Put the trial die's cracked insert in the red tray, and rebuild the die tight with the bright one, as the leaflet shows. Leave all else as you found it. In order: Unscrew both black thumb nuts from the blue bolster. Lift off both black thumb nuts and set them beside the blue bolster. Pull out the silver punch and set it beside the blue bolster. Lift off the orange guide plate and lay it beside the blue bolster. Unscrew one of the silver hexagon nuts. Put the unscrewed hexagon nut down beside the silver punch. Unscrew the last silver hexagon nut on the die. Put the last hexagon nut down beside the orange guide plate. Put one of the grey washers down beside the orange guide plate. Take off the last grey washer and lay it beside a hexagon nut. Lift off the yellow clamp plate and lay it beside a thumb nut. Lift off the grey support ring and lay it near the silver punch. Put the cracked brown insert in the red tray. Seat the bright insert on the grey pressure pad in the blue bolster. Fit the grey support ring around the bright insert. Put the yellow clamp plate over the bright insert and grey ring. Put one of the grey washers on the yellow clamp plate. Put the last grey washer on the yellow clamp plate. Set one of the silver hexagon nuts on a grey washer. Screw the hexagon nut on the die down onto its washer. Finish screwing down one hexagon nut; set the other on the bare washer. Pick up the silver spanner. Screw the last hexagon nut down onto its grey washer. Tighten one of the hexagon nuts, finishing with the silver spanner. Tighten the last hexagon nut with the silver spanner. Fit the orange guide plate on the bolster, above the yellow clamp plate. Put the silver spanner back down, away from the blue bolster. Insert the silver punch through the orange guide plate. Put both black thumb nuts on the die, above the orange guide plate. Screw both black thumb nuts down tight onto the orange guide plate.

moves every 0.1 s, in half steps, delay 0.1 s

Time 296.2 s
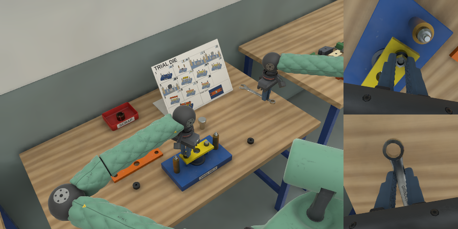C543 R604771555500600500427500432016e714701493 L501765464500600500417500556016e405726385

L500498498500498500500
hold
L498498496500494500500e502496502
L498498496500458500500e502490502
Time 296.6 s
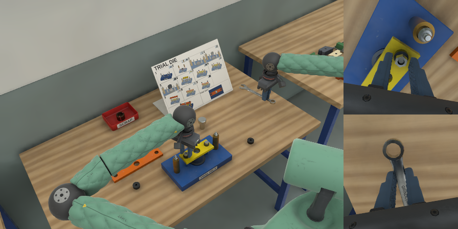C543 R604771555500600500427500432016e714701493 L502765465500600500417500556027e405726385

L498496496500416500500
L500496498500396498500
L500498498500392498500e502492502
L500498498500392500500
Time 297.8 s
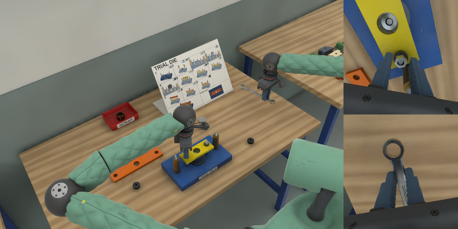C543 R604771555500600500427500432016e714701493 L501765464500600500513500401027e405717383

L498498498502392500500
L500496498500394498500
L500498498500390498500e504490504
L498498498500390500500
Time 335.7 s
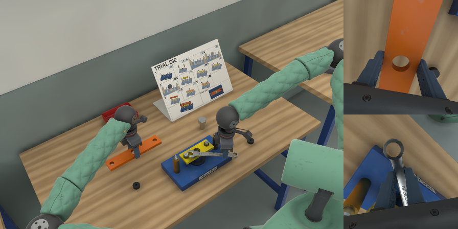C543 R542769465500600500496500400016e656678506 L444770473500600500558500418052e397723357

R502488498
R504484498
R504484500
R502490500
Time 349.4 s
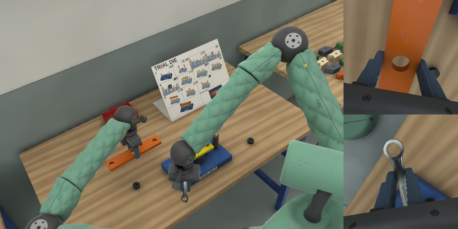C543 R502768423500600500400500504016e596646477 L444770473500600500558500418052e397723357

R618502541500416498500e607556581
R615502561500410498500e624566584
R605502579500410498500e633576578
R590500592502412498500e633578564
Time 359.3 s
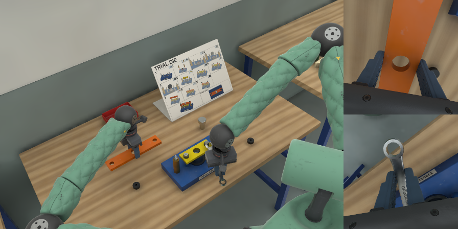C543 R534769441500600500402500481016e633654493 L445770473500600500558500418052e397723357

R498496510
R504498498
hold
hold
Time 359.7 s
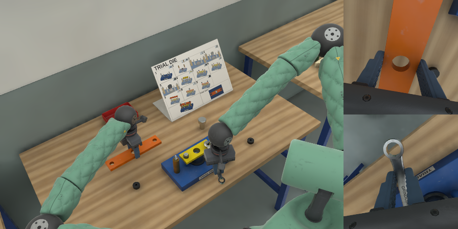C543 R534769442500600500402500481016e633655494 L444770473500600500558500418052e397723357

hold
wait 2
R502496498
R502494494
R502494492
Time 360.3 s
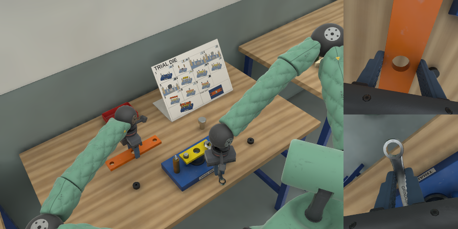C543 R534769441500600500402500481016e633655494 L445770473500600500558500418052e397723357

R502494492502500502500
R502496496
R502496502
R500496508
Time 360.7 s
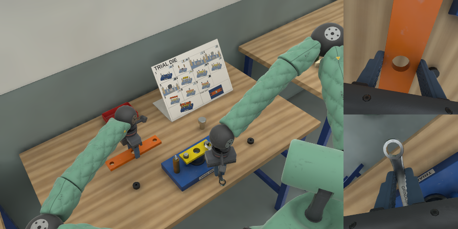C543 R534768440499600500402500481016e632654493 L445770473500600500558500418052e397723357

R498496510
R498498510
R498498508
R498496508
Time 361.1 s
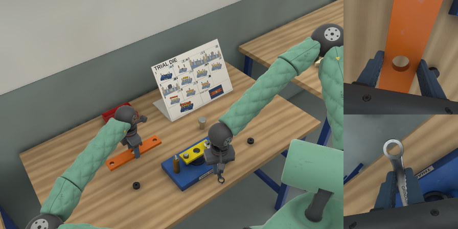C543 R533768443500600500402500481016e633655494 L445770473500600500558500418052e397723357

R498496508
R498496510
R498496510
hold
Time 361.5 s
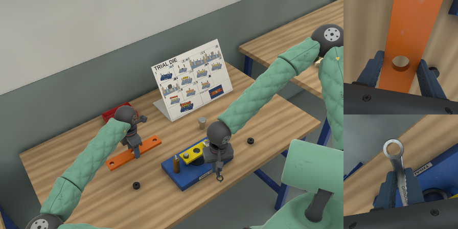C543 R532768445499600501402500481016e633656494 L445770473500600500558500418052e397723357

hold
R486498497500512500500
R472498495500524500500e458496494
R460496494498532500500e450492490
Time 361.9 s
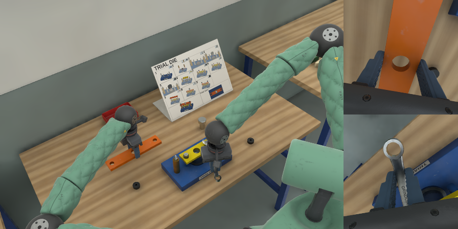C543 R529768445500600501401500488016e631656494 L445770473500600500558500418052e397723357

R454496496498536502500
R452498500500540502500
R448498506500544502500
R445496512500546502500
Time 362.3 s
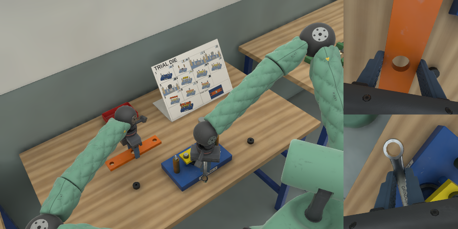C543 R518768445500600500401500517016e621652490 L444770473500600500558500418052e397723357

R447496516500546502500e447498486
R451496520500544502500e453498486
R459496520500538502500e456502488
R467496521500534500500
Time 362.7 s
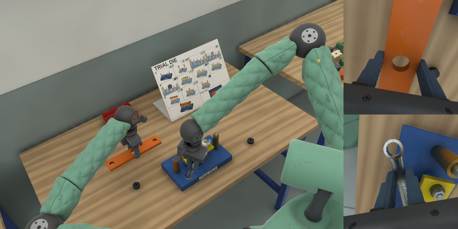C543 R507768449500600500413500550016e611649486 L444770473500600500558500418052e397723357

R475496519502526500500
R485496511502516502500
R498496502
hold
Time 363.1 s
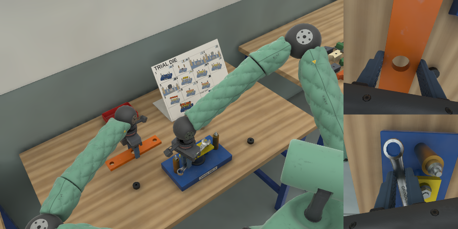C543 R501768453499600500423499564016e607648483 L444770473500600500558500418052e397723357

hold
R500496492
R497496486
R495496480
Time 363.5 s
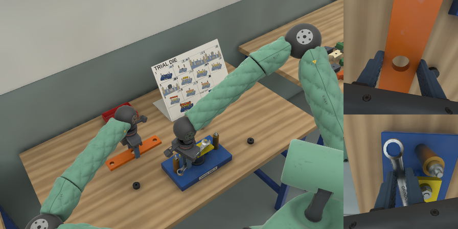C543 R501768452499600500423499563016e606648483 L445770473500600500558500418052e397723357

R493496478
R495496480
R497496484
R498496490
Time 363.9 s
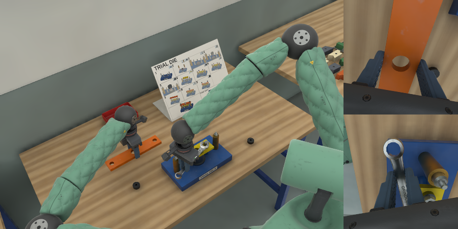C543 R499768447499600500423499563016e603647481 L444770473500600500558500418052e397723357

hold
hold
hold
R529494483498480500500
R558492466496458500500e535522530
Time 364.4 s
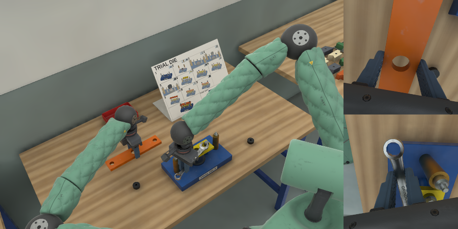C543 R499768447499600500423499563016e603647481 L445770473500600500558500418052e397723357

R580492463494446502500e554528540
R591492468494438502500e568538549
R599492478492432502500e580548556
R597492488492434500500
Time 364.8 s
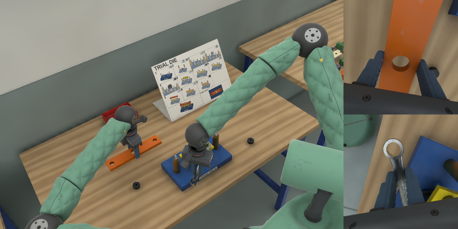C543 R514767440498600496404499529016e616651488 L445770473500600500558500418052e397723357

R586494500494444498500
R570494505496454498500
R540496504498474498500
hold
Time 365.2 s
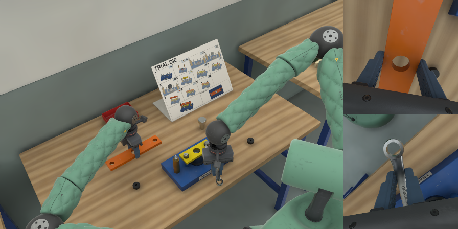C543 R533766439501600491401500485016e635660497 L445770473500600500558500418052e397723357

R502496498500498500500
hold
hold
hold
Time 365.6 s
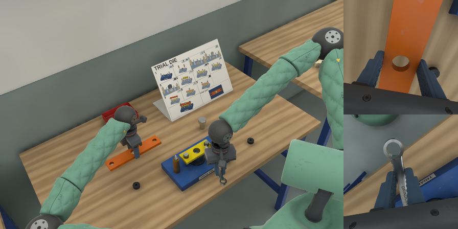C543 R534766439502600491402500481016e636661498 L444770473500600500558500418052e397723357

hold
R500496500
hold
R500498502
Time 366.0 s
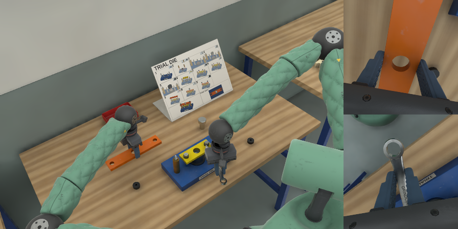C543 R534766439502600490402500481016e636661498 L445770473500600500558500418052e397723357

R500498506
R498496510
R498496510e494506504
R498496508
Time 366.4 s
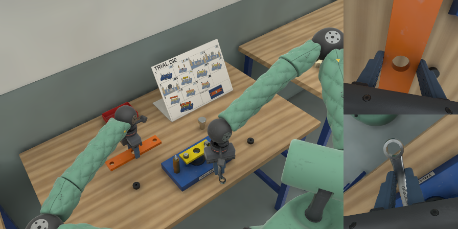C543 R534766441502600490402500481016e636662499 L445770473500600500558500418052e397723357

R498496508
R498496508
R498496510
R498496510
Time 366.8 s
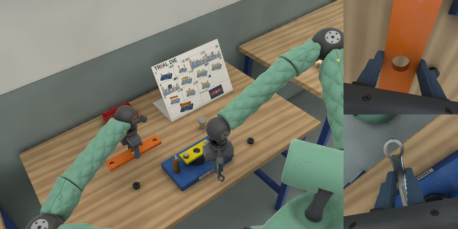C543 R533766443502600490402500482016e636662498 L445770473500600500558500418052e397723357

R498496508
R498498506
hold
hold
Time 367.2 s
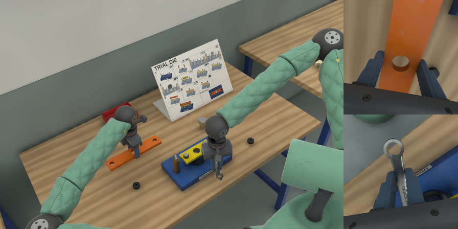C543 R532766445502600490402500482016e636663499 L445770473500600500558500418052e397723357

R500496498500500500500
R488496497500512500500
R472496495502522502500
R460496496502532502500e454488488
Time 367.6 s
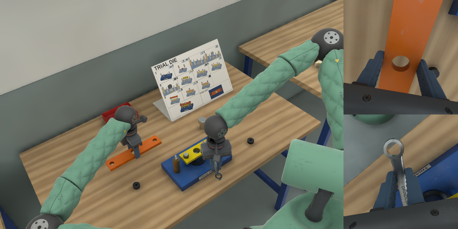C543 R530766445502600490401500486016e635662499 L445770473500600500558500418052e397723357

R450496498500540502500e451486486
R444496504502544502500e447488486
R442494507502546502500e447490486
R441494513500548504500e451490486
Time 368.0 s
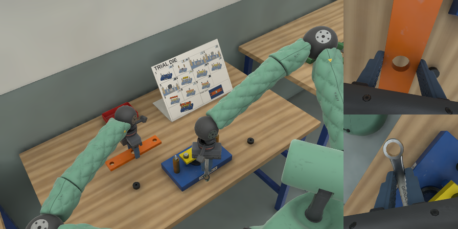C543 R520766445500600491401501515016e625657495 L444770473500600500558500418052e397723357

R441494519502548504500e451488484
R447494524502546504500e455492484
R451494528502544504500e461494484
R459494526502538502500e464496488
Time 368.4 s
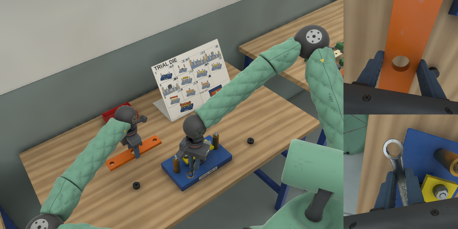C543 R508766448496600491412501548016e616654490 L445770473500600500558500418052e397723357

R469494523502530502500e470498493
R481494515
R494494508504506504500
hold
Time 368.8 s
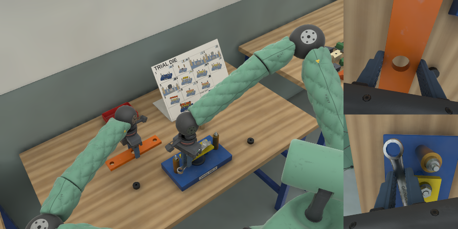C543 R501766452495600492424502565016e612652488 L445770473500600500558500418052e397723357

R498494504502502502500
hold
hold
R506494496502494502500
R512492491502486502500
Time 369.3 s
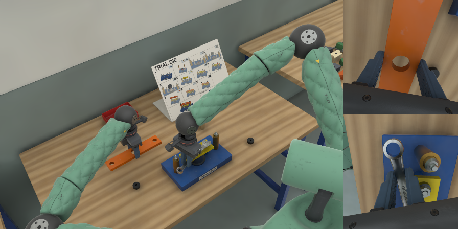C543 R501766453495600492424501566016e612651488 L445770473500600500558500418052e397723357

R511494484
R503496482
R495496474500498500500
R491496470
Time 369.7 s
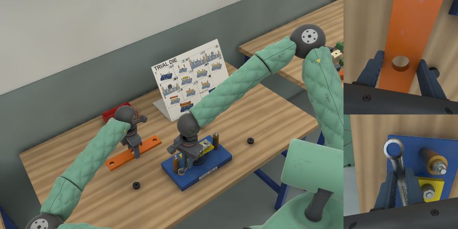C543 R502766450494600493421500561016e612651488 L445770473500600500558500418052e397723357

R495496480
hold
hold
hold
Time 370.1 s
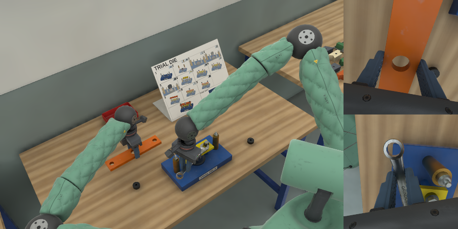C543 R500766446494600492420500560016e609651487 L444770473500600500558500418052e397723357

R533496481500476500500e509516514
R566496465500450500500e531524525
R596496464500434500500e554534538
R613496473500424498500e572544547
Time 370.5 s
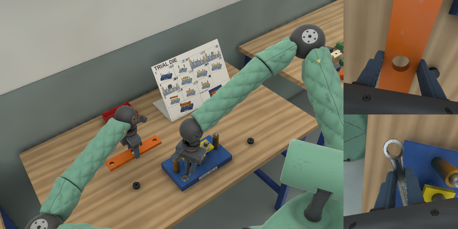C543 R507766442495600491411500545016e614652489 L444770473500600500558500418052e397723357

R619498489500420498500e582550548
R616498503500420498500e592554546
R601496516500430498500e586552538
R581496522500444498500e573544529
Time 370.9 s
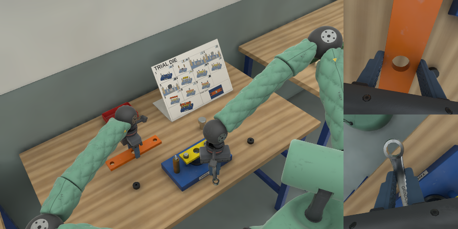C543 R532766440500600491401499487016e634660497 L445770473500600500558500418052e397723357

R545496514500468498500
hold
R502498498
hold
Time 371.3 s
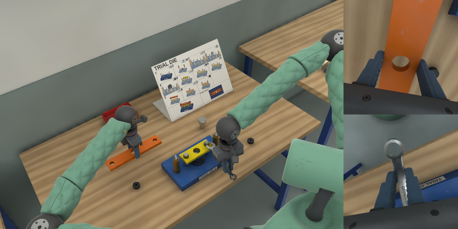C543 R542766443504599491408500461016e645665501 L445770473500600500558500418052e397723356

hold
R504496500
R504496500
R504496500
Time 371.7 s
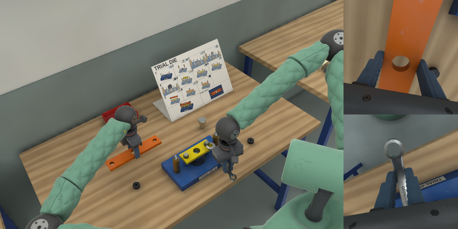C543 R543766443504599491408500461016e645665501 L445770473500600500558500418052e397723357

hold
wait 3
R502496498
R500496500502500502500
R496496504
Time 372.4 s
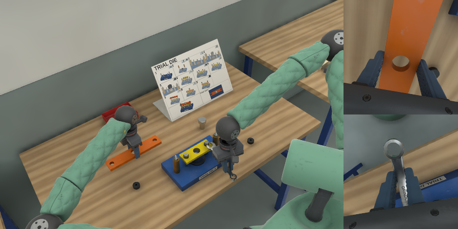C543 R543766443504599491408500461016e645665501 L445770473500600500558500418052e397723357

R496496506
R496496508
R496496508
R496498508500498500500
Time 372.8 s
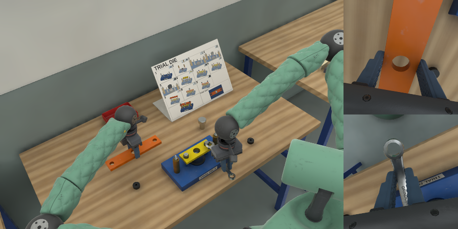C543 R541766444503600491408500462016e645665501 L445770473500600500558500418052e397723357

R496498506
R496496506
R496496508
R496496508
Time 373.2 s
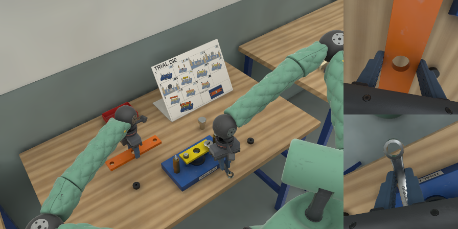C543 R540766446504600491408500461016e644666501 L445770473500600500558500418052e397723357

R498496504
hold
hold
R484498491502514502500
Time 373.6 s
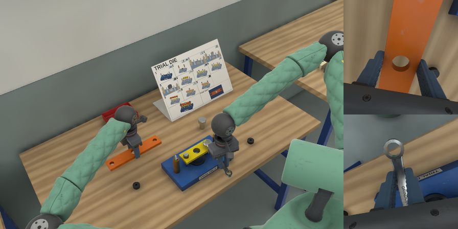C543 R539766448504600491408500461016e644667502 L445770473500600500558500418052e397723357

R463498486502532502500e452486492
R447496486500542500500e438480487
R435494487500550502500e435480485
R428494493500556504500e435482483
